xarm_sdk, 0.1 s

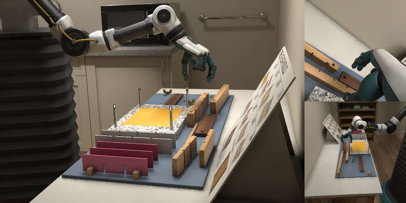R 605 -344 143, 0 0 -100, 93 -37 0, 58, tips 15 10 124, 24 81 125, 6 84 125, -10 40 67, -21 39 60. Base. Camera 371 -1614 387, 6 97 -24, 100 -7 -4
arm.set_servo_cartesian([604.8, -343.9, 143.0, -179.9, 0.0, 68.3])
arm.set_gripper_position(512)
arm.move_thumb(15.2, 9.7, 124.5)
arm.move_index(23.5, 80.7, 125.5)
arm.move_middle(5.8, 84.2, 125.4)
arm.move_ring(-9.8, 39.6, 66.6)
arm.move_little(-21.0, 38.5, 60.3)
base.move(0.0, 0.0, 0.0)

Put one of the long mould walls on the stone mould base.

arm.set_servo_cartesian([603.8, -343.4, 102.6, -180.0, -0.1, 68.2])
arm.set_gripper_position(344)
arm.move_thumb(15.2, 20.2, 124.5)
arm.move_index(23.6, 73.7, 125.5)
arm.move_middle(5.8, 72.7, 125.4)
arm.move_ring(-9.7, 39.7, 66.9)
arm.move_little(-20.8, 38.3, 60.8)
base.move(0.0, -0.1, 0.0)
